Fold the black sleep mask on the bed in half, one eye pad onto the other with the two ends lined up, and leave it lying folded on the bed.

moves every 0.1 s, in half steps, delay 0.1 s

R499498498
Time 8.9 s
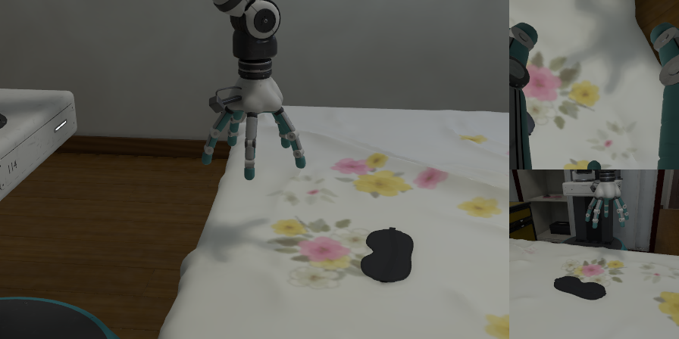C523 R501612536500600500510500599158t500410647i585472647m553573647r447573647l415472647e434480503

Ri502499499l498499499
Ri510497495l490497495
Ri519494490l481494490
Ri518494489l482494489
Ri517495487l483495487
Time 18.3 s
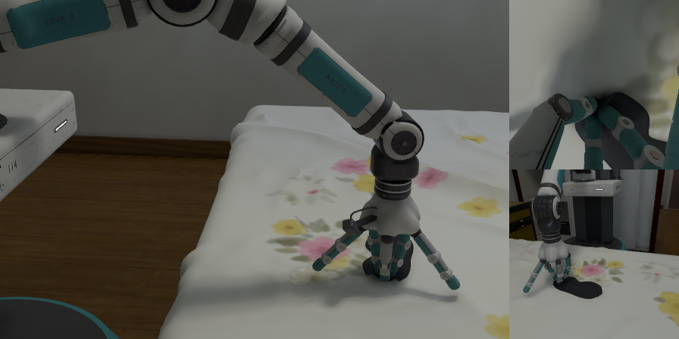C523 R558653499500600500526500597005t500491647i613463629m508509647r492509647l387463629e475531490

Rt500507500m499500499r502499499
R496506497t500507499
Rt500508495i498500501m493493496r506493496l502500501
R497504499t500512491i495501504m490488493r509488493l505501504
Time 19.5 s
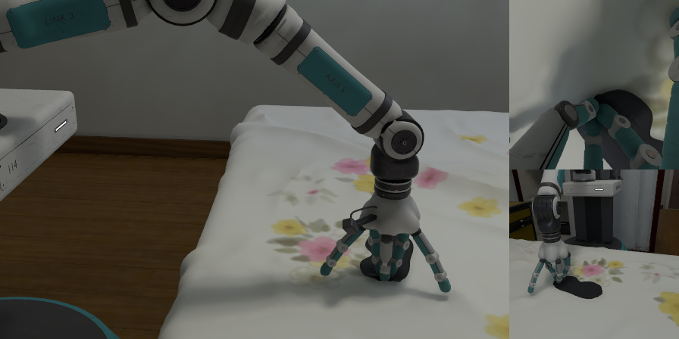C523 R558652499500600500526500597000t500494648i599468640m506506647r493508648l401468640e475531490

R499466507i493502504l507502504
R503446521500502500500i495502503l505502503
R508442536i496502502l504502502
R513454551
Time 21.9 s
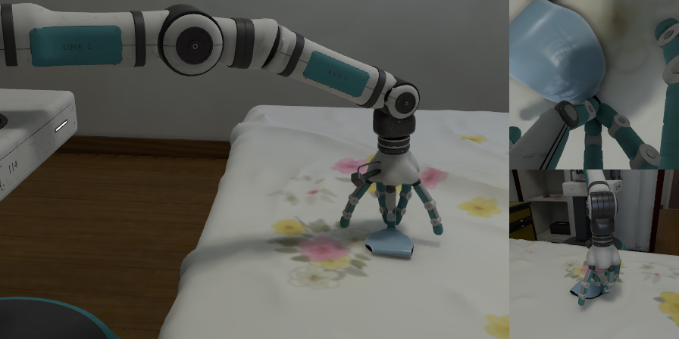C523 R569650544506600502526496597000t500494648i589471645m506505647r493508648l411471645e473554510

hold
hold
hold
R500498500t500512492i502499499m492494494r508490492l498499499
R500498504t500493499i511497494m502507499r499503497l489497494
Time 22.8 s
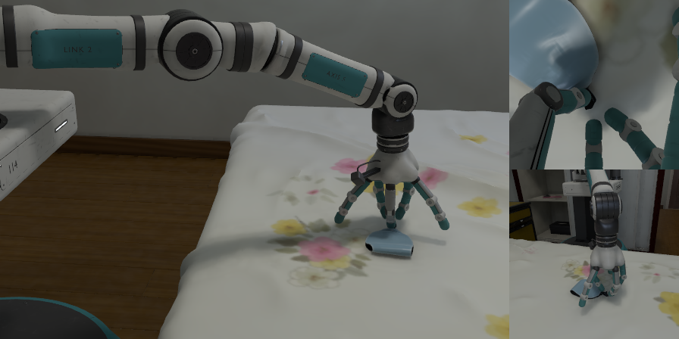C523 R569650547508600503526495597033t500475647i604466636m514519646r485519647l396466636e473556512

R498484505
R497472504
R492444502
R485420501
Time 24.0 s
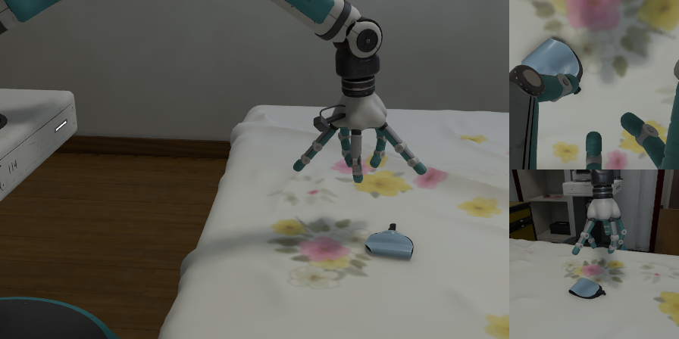C523 R549620540509600503525494597059t500462646i613463629m522530646r478530647l387463629e460507508

R464490486
hold
hold
R499498498
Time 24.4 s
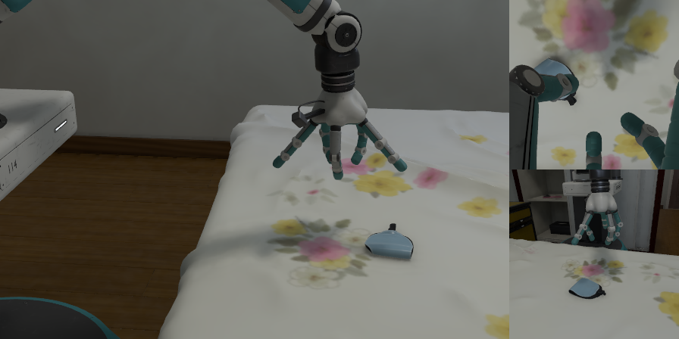C523 R541618538509600503526495597059t500462646i613463629m522530646r478530647l387463629e455500506

R501498497t500501500m499499500r501499500
R516504492t500505500m497496500r504496500
R535512485499500503500t500508500m495494500r505493500
R554524479t500510500m494492500r506491500
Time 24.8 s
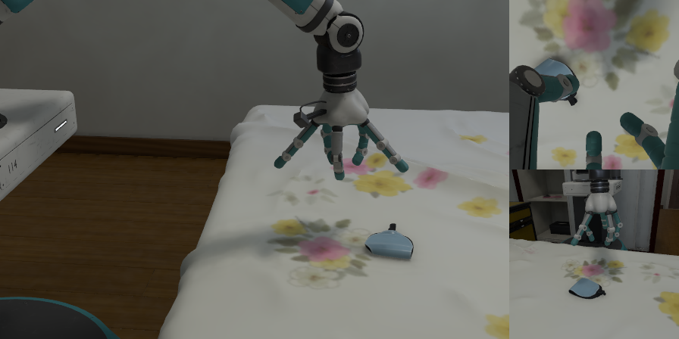C523 R543618537508600503526495597056t500464646i613463629m521529646r479529647l387463629e456501506

R568534476497500504500t500510500m494491500r503495500
R570548475498500505500t500505500m497496500r504495499
R564558476498500505500r502498500
R552570479t500503499i499500501m498498499r503496499l501500501
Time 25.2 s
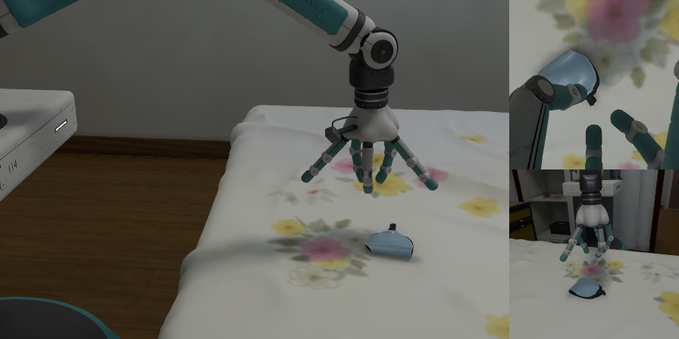C523 R556626532504600502526497597035t500475647i613463629m515520647r484522647l387463629e466516505

R541576483499500503500t500501500i499500500m499499500r501499500l501500500
R524576491499500503500t500502499m499498499r501498499
R511568495499500503500t500506498i499501501m497495498r504495498l501501501
R504550498t500499500i503499497m500499500r501500500l497499497
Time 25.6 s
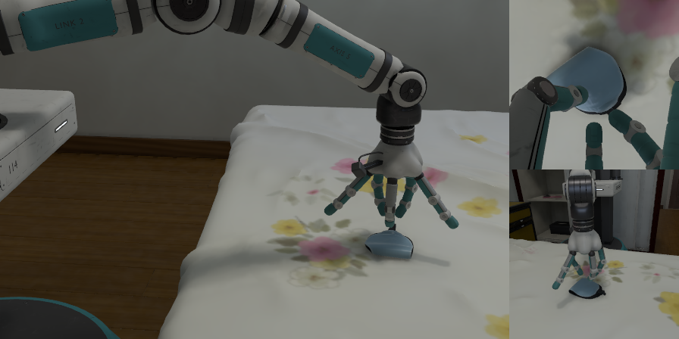C523 R565642529501600501526499597031t500477646i610464632m514519646r486519646l390464632e474539504

R501534497498500501500t500503499i503499498m498497499r502497499l497499498
R500520500t500497501i504499496m501502501r498502501l496499496
R498512501t500498501
R501504506
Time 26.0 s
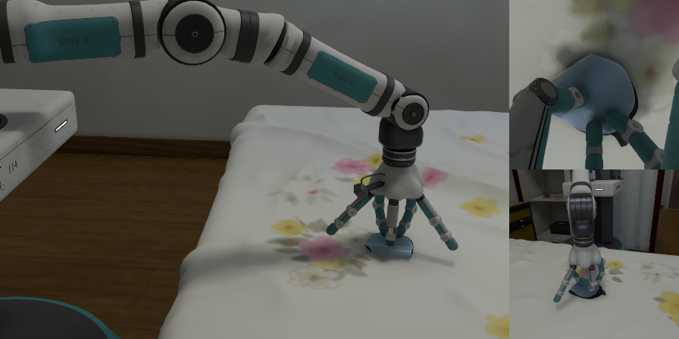C523 R566651528499600499526501597025t500479645i611464631m512517645r488517646l389464631e475548504

R502500513
R503498516
R501498517
hold
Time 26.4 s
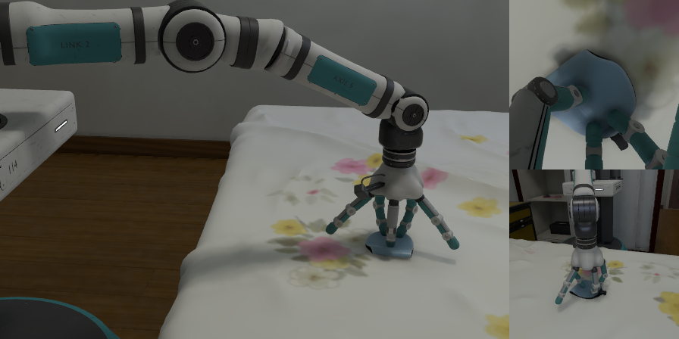C523 R567652531500600499526501597029t500477646i613464629m513518646r487518646l387464629e475552505

R499496503
R499490498m501501501r499502501
R497478499
R492448497r500501501
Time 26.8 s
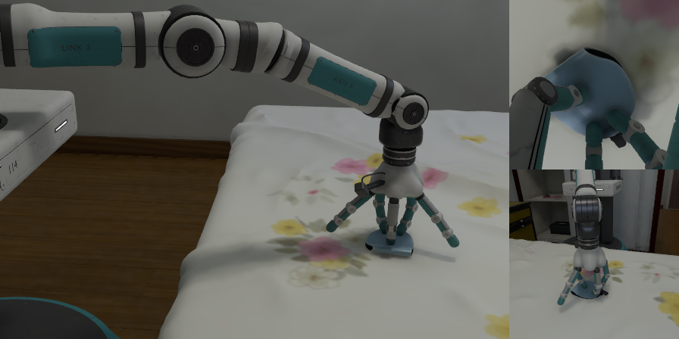C523 R567651532500600499526501597029t500477646i613464629m513518646r487518646l387464629e475553506

R487420495
R476408492
R462414489
R447424486
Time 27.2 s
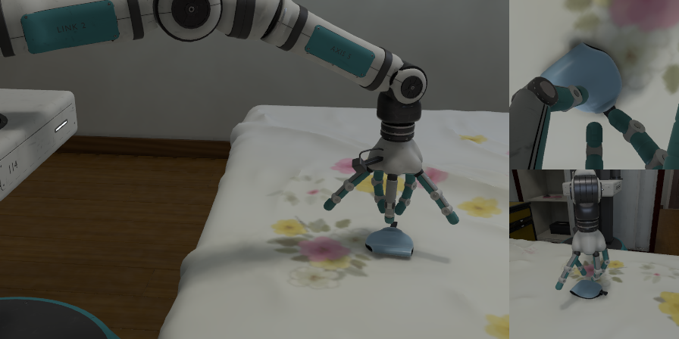C523 R564637531500600500526500597031t500477646i613464629m514519647r486519647l387464629e473536506

R436434482
R431448480
R428460479
R433472481
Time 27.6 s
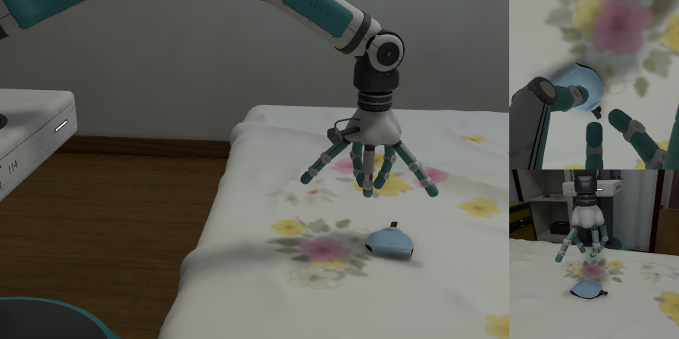C523 R552624528501600500526500597031t500477646i613464629m514519647r486519647l387464629e465512503

R444478485
R467488491
R487494495
hold
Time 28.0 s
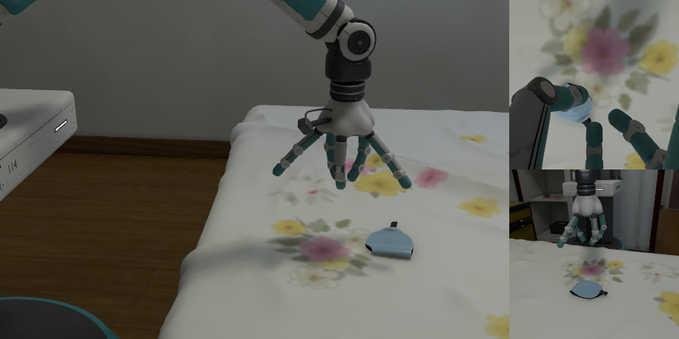C523 R540619525500600500526500597031t500477646i613464629m514519647r486519647l387464629e458501502

hold
hold
hold
hold
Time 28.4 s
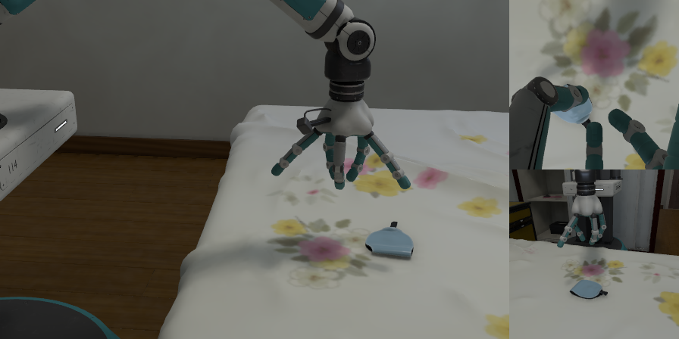C523 R540619525500600499526501597031t500477646i613464629m514519647r486519647l387464629e458501501

hold
hold
hold
hold
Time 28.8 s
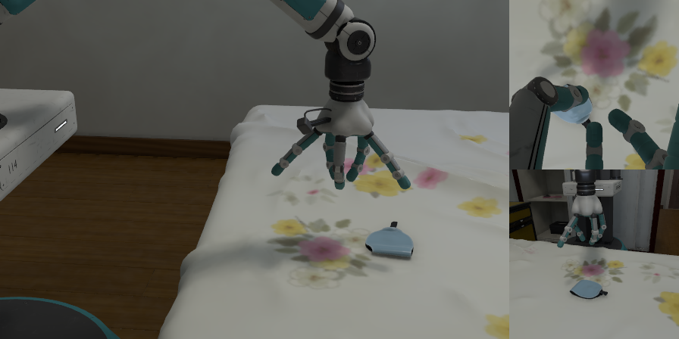C523 R540619525500600499526501597031t500477646i613464629m514519647r486519647l387464629e458501501

done
